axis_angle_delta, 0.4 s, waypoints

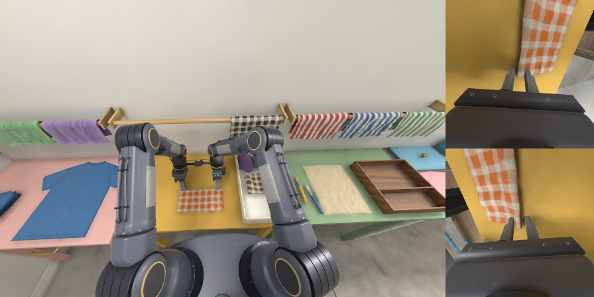R 449 4 36, -40 0 -92, 92 -1 -40, 24. L 450 196 36, -40 1 -92, -92 1 40, 21. Base. Head -3 49. Camera 54 -3 803, 66 -3 -75, -5 -100 0

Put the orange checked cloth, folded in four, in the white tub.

right position: 0.0 1.4 4.3; rotation: -0.11 -0.84 -0.54 13.5; gripper: 3.1
left position: 0.2 2.3 5.3; rotation: -0.03 -1.00 0.00 11.6; gripper: 2.8
head: -0.1 0.0
